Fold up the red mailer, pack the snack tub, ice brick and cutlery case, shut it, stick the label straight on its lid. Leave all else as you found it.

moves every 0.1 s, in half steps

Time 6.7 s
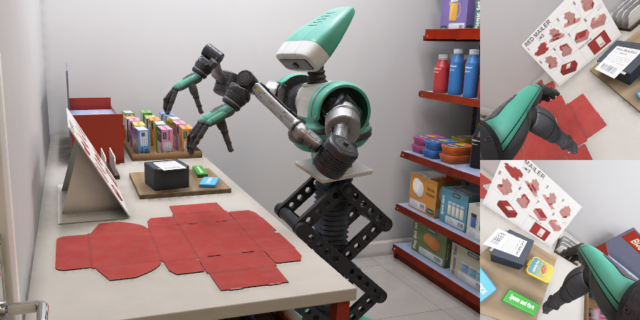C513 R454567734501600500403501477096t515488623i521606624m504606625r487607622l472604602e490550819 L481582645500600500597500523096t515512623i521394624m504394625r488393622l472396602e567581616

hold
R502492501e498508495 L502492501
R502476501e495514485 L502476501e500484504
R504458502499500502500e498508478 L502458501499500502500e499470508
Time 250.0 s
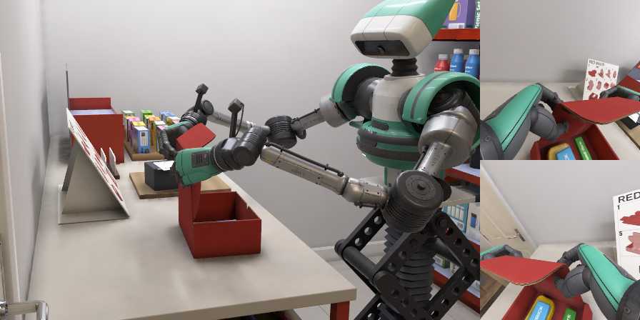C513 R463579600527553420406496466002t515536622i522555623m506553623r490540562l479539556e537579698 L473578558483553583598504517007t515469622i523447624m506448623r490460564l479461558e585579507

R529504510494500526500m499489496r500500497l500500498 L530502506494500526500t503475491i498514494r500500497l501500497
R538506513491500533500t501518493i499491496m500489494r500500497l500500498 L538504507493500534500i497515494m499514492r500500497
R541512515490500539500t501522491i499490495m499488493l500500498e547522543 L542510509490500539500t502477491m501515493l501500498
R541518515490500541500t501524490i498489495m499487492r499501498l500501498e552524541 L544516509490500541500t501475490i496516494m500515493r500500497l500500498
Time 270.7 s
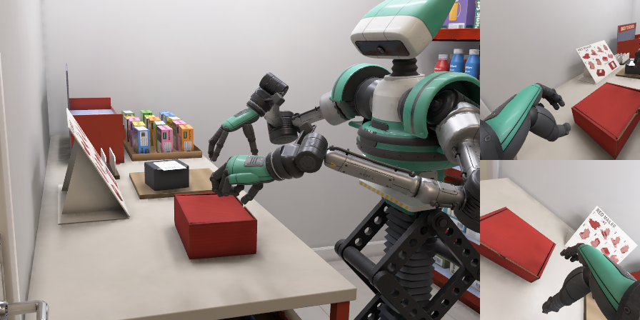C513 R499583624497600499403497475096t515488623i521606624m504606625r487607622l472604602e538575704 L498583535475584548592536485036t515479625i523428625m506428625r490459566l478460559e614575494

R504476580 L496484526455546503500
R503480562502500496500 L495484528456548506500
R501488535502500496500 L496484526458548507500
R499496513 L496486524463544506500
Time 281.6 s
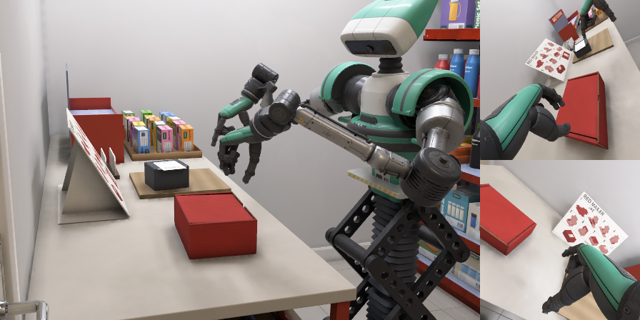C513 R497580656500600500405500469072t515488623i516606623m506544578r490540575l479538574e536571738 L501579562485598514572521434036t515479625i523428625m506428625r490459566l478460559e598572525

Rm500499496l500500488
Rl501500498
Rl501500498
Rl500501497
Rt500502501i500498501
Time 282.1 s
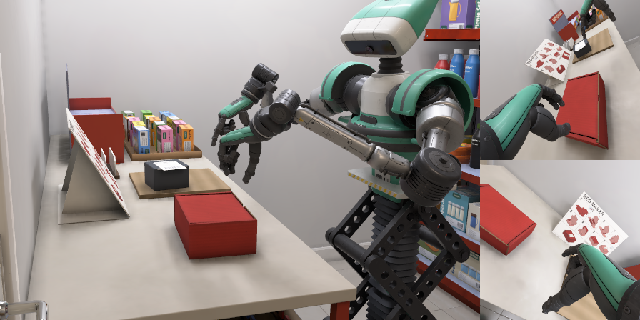C513 R497580656500600500405500469072t516488623i516606623m506543575r490540567l479539560e536571738 L501579562485598514572521434036t515479625i523428625m506428625r490459566l478460559e598572525

R497500503501490498500t499512501i499486502
R493502508505474493500t500517501i500481502
R486506514510458491500i500485501
R482506517512448487500t500511500i500488500
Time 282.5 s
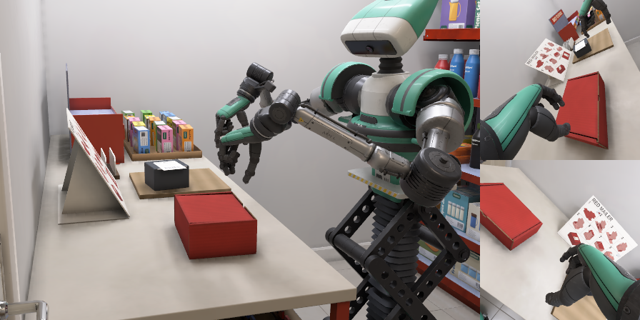C513 R496580658504600504411505454047t515504624i515588625m506543575r490540567l479539559e537570740 L501579562485598514572521434036t515479625i523428625m506428625r490459566l478460559e599572525

R480508518512442486500t500512500i500488500
R480508518512440486500t500513500i500488500
R480508518512438487500t500511500i500488500
R480508518513438488500t500509500i500495500
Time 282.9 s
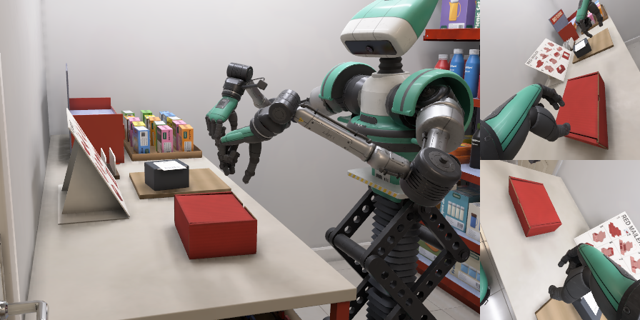C513 R492582661510599514435517426028t515516624i515575626m506543575r490540567l479539559e536569739 L501579562485598514572521434036t515479625i523428625m506428625r490459566l478460559e599572525

R482508518515438491500t500504500i500498500
R484508517518438494500t501507499i501489498m500500499r500501498l500500499
R484508517519438497500t500501500i500497500m500501500r500500499l501500500
R484508517520438498500t500502500i500497500e477480478
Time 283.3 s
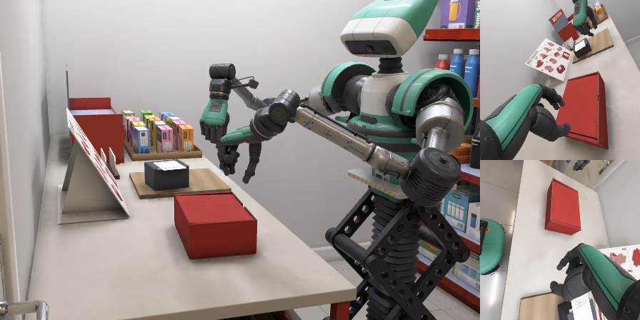C513 R488584666506596529474529408015t515524624i516566625m506543574r490540566l478539559e532568734 L501579562485598514572521434036t515479625i523428625m506428625r490459566l478460559e599572525

R484508517520438499500t501514497i502488497m500500498r500500499l500500499e480470485
R484508517520438499500t499501500i499502500m500500501r500500501l500500501e482464491
R486506518519438501500m500500501r500500501l500500501e485462494
R485506520517438505500t499494502m500500501e490468498
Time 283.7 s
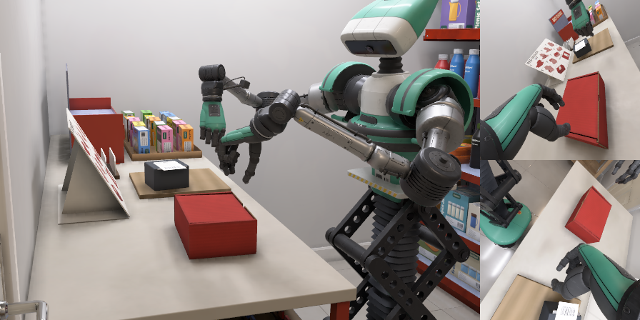C513 R484586670489590542521544413012t515528624i516566625m506544574r490540566l479539560e528561731 L501579562485598514572521434036t515479625i523428625m506428625r490459566l478460559e599571525

R487504521516438509500e494468504
R487502521515440511500e499472508
R486500523514440512500
R486500523514438512500
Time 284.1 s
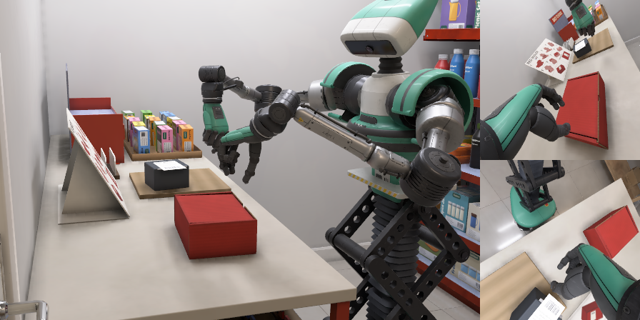C513 R480586674467584542548554431015t515526625i515568625m506544574r490540566l479539560e528556733 L501579562485598514572521434036t515479625i523428625m506428625r490459566l478460559e599571525

R488502523514438512500
R488502523514438514500
R486506524511440515500
R485512526508440518500
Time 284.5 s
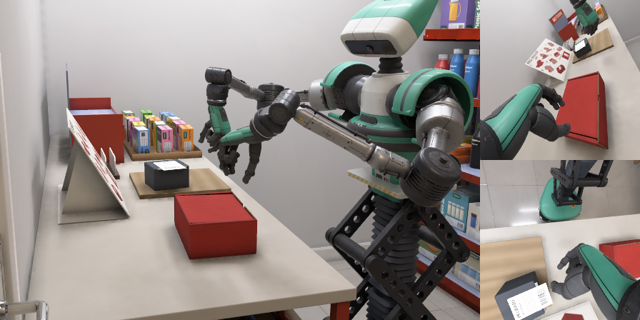C513 R476586679440575527568566467015t515526625i515568625m506544574r490540566l479539560e530555737 L501579562485598514572521434036t515479625i523428625m506428625r490459566l478460559e599571525

R484514528503438519500
R486516529501438518500
R484516528501440518500
R484518528501440518500
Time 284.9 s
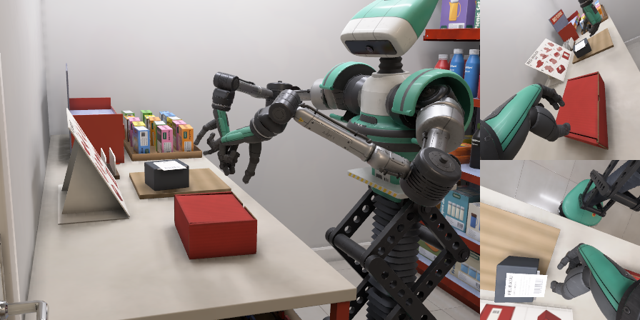C513 R472590684425566498566575498015t515526625i515568625m506544574r490540566l479539560e539554747 L501579563485598514572521434036t515479625i523428625m506428625r490459566l478460559e599571525

R484516524501444518500
R485514520500452515500
R490508513500468511500
R497502507500484504500
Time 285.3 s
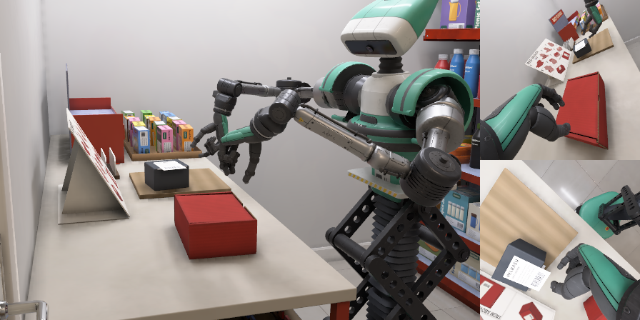C513 R469592687423557472554582519015t515526625i515568625m506544574r490540566l479539560e547551754 L501579563485598514572521434036t515479625i523428625m506428625r490459566l478460559e599571525

R499500502
hold
hold
R497512501
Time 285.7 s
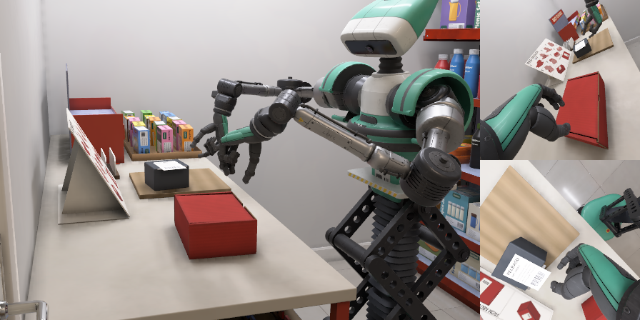C513 R469592687423557471553582520015t515526625i515568625m506544574r490540566l479539560e548551755 L501579562485598514572521434036t515479625i523428625m506428625r490459566l478460559e599571525

R492532499500502500500
R488548497
R486550497
R479538493
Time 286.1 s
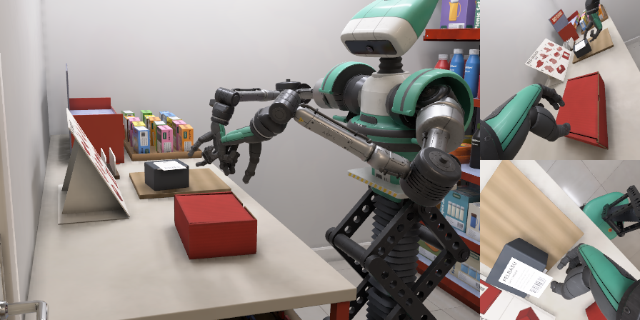C513 R467601687423557471554582520015t515526625i515568625m506544574r490540566l479539560e547553753 L501579562485598514572521434036t515479625i523428625m506428625r490459566l478460559e599571525

R470526488
R465514486
R463506485
R472502489
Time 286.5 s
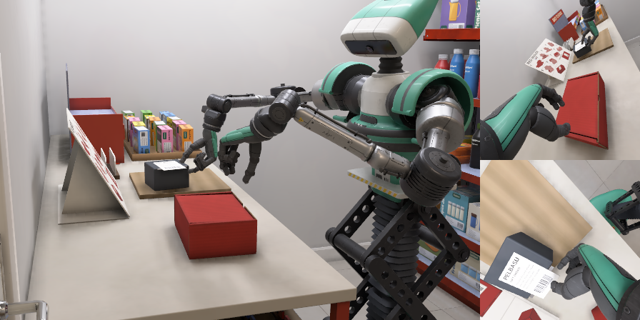C513 R461605685423557471554582520015t515526625i515568625m506544574r490540566l479539560e542557749 L501579562485598514572521434036t515479625i523428625m506428625r490459566l478460559e599571525

R487500495
R498500499
R502498501500500500500
Rt500503499
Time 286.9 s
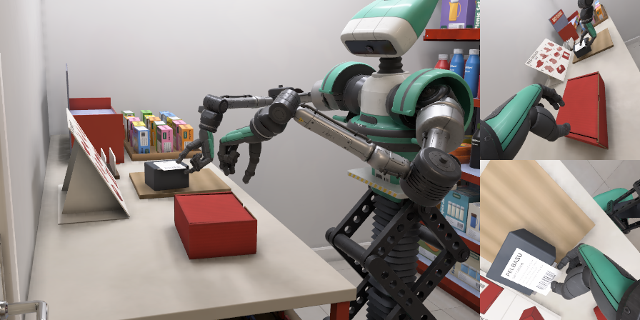C513 R459605684423557471554582520015t515526625i515568625m506544574r490540566l479539560e541558748 L501579562485598514572521434036t515479625i523428625m506428625r490459566l478460559e599571525

Rt500507499i500495500
Rt500506500
R500500500i500495500
Rt500503500i500495500
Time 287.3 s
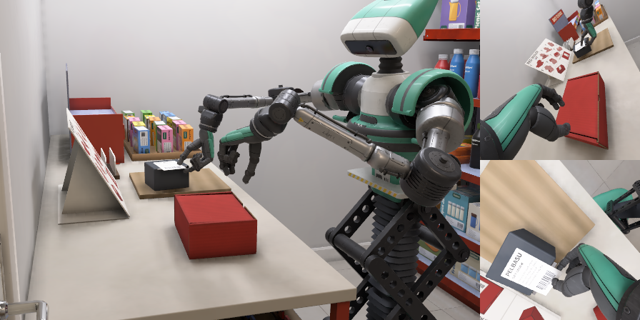C513 R458605683423557471554582520006t515532625i515563625m506543574r490540566l479539560e541558748 L501579562485598514572521434036t515479625i523428625m506428625r490459566l478460559e599571525

Rt500504500i500495500
Rt500505500i501495500
Rt500504500i501495500
Rt500505500i501495500
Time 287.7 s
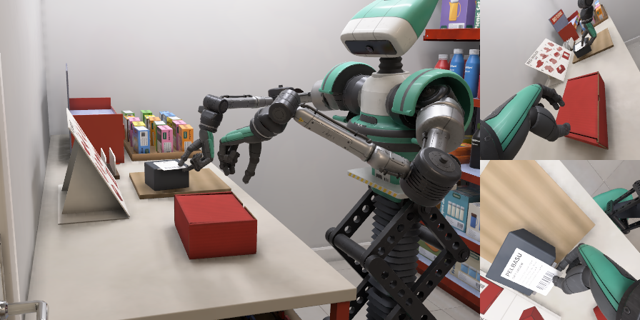C513 R458605683423557471554582520000t515537624i516557626m506543574r490540566l479539560e541558748 L501579562485598514572521434036t515479625i523428625m506428625r490459566l478460559e599571525

Rt500505500i500495500
Rt500505500i500495500
Rt501505498i501495498
Rt501512495i502487495m500500497r500500497l500500498
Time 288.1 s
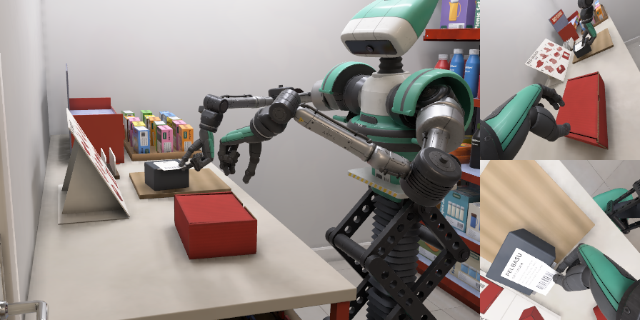C513 R458605683423557471554582520000t515540625i516553626m506543574r490540566l479539560e541558748 L501579562485598514572521434036t515479625i523428625m506428625r490459566l478460559e599571525

Rt502520491i504481491
Rt502521491i504480491m500500497r500500497l501500497
Rm500500497r500500497
Rm500500497r500500497l501501497
